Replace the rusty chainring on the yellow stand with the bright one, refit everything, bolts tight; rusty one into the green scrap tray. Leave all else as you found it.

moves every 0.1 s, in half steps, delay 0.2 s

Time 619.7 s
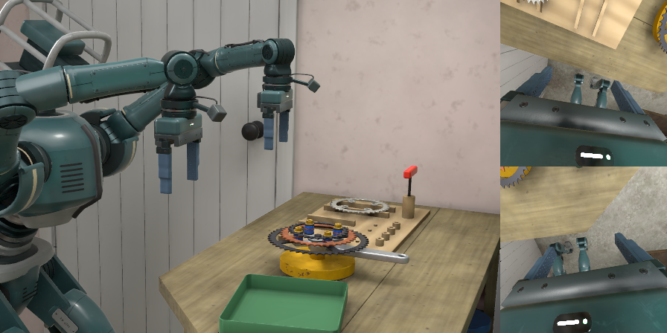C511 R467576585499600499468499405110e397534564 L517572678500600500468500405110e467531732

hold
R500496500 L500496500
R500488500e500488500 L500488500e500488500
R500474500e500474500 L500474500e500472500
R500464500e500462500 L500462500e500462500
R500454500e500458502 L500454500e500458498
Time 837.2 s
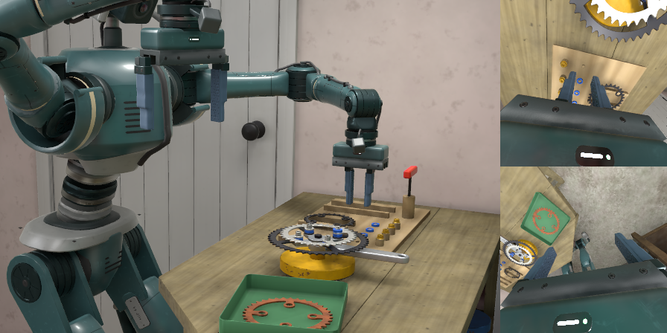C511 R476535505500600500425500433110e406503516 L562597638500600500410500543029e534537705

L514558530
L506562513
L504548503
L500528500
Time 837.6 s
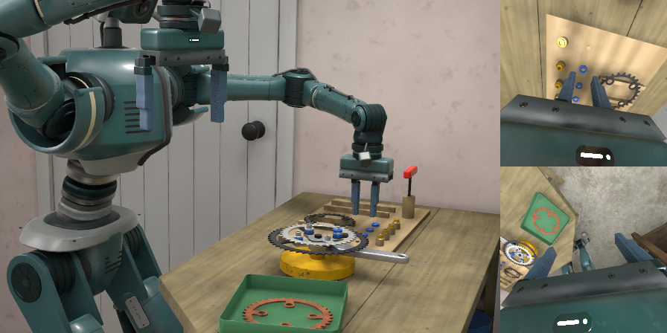C511 R476535505499600500425500434110e406503516 L567610649500600500410500543029e531543713

L500512500
hold
hold
L500506498500500500497
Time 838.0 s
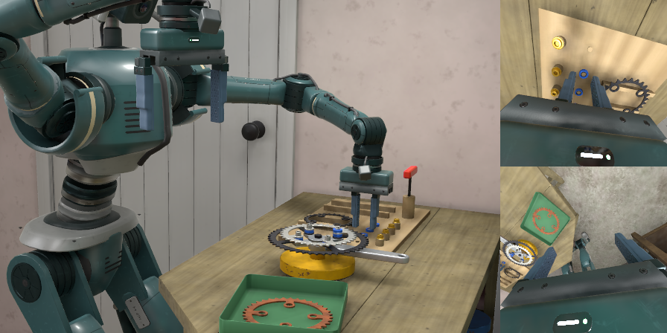C511 R476535505499600500425500434110e406503516 L567614649500600501410500543029e531544713

L500512500
L498516500
L500518500
L500516500e500502498
L500512500e500496500
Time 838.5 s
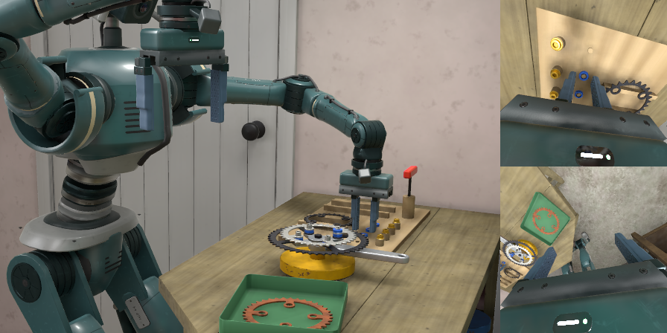C511 R476535505499600500425500434110e406503516 L567616649500600501410500543029e531546712

L500506500
hold
hold
L500500500500500500489
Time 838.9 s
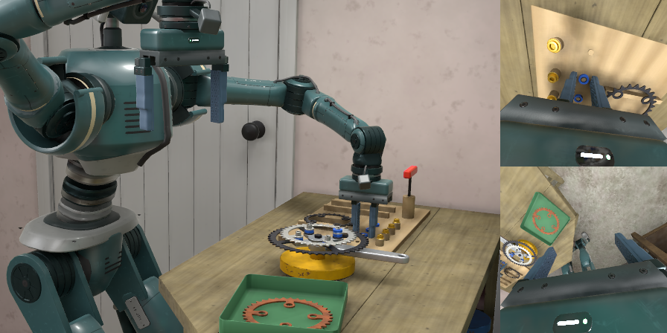C511 R476535505499600500425500434110e406503516 L567619649500600501410500543026e532546712

hold
hold
L500500500500500500495
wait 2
L500494500
L500484500
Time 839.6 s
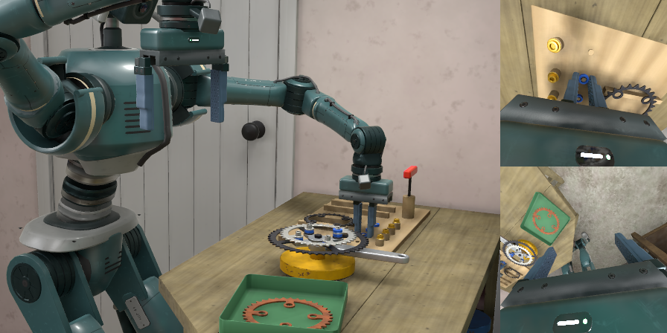C511 R476535505499600500425500434110e406503516 L567619649500600501410500543018e532546712

L500470500
L500456500
L498436500
L495422493
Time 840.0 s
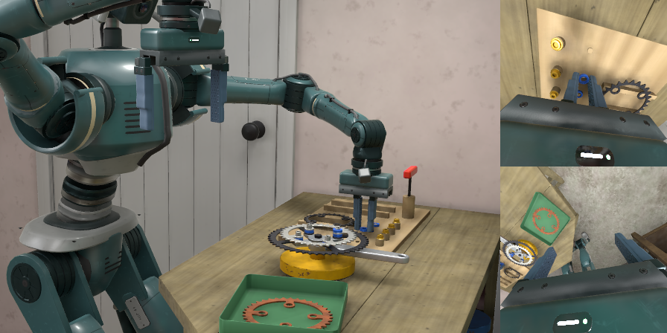C511 R476535505499600500425500434110e406503516 L567612649500600500410500543018e531543713

L483430480
L469446462
L452468439e511480463
L438486421
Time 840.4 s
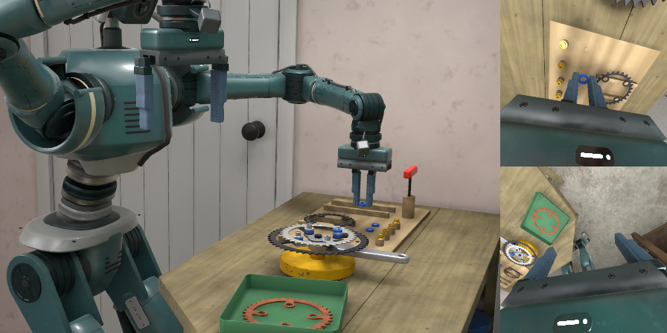C511 R476535505499600500425500434110e406503516 L563598644500600500410500543018e532538712

L431496414
L429500414
L429500412
L429500412e506496422
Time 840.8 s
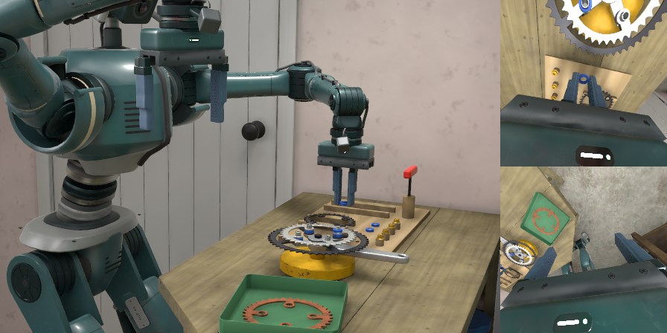C511 R476535505499600500425500434110e406503516 L549596626501600501410500543018e535537699

L431500414e501490415
L432502416
L439502425
L452500439
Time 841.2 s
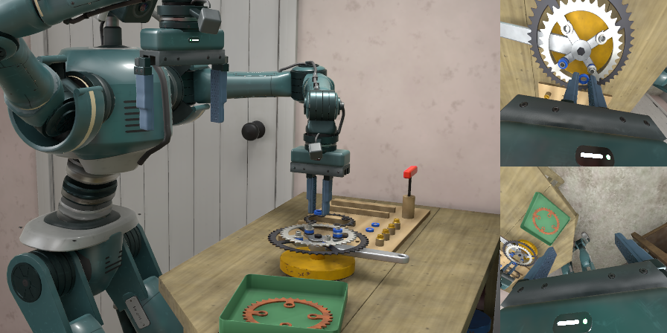C511 R476536505499600500425500434110e406503516 L533596606501600501410500543018e535536681

L467504459
L483510478
L493508491
hold
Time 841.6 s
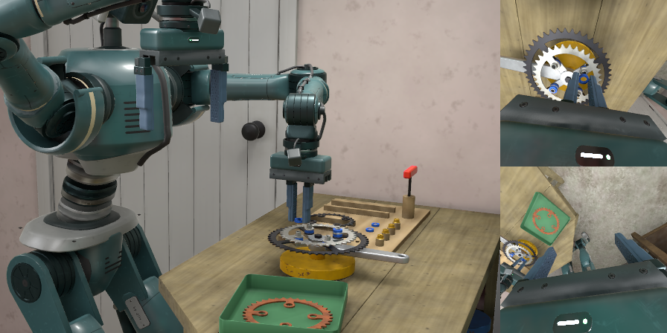C511 R476535505499600500425500434110e406503516 L526597597500600500410500543018e534537670

hold
L502508502
L503514504
L503514506
L501512504
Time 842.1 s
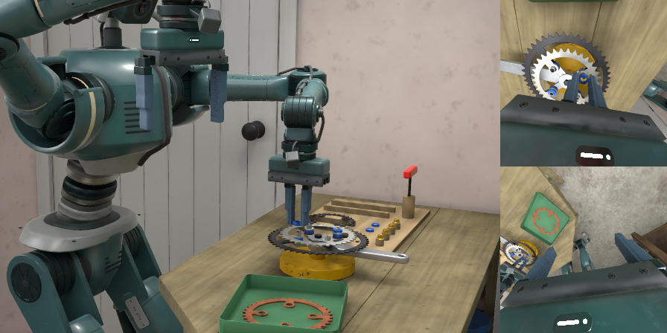C511 R476535505499600500425500434110e406503516 L525598597500600500410500543018e534538671

L502510502
L502508500
L500506500
L498506500
